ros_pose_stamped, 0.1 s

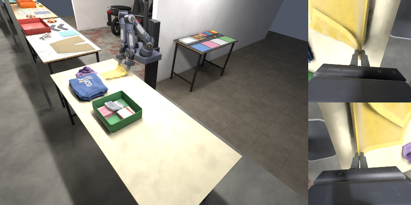R 368 36 65, 30 0 -95, 95 0 30, 4. L 369 220 67, 30 -1 -95, -95 0 -30, 8. Base. Camera 1264 1683 1045, -52 -56 -64, -77 63 8
right_pose: {position: {x: 0.3677, y: 0.0364, z: 0.0653}, orientation: {x: 0.700, y: 0.698, z: 0.106, w: 0.108}}
right_gripper: {position: 0.0038}
left_pose: {position: {x: 0.3693, y: 0.2199, z: 0.0667}, orientation: {x: -0.698, y: 0.699, z: -0.111, w: 0.107}}
left_gripper: {position: 0.0083}
base: {forward: 0.0000, left: 0.0000, turn_left: 0.000}

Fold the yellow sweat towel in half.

right_pose: {position: {x: 0.3529, y: 0.0366, z: 0.0487}, orientation: {x: 0.699, y: 0.698, z: 0.108, w: 0.111}}
right_gripper: {position: 0.0000}
left_pose: {position: {x: 0.3537, y: 0.2201, z: 0.0501}, orientation: {x: -0.698, y: 0.699, z: -0.111, w: 0.108}}
left_gripper: {position: 0.0059}
base: {forward: 0.0000, left: -0.0001, turn_left: 0.000}
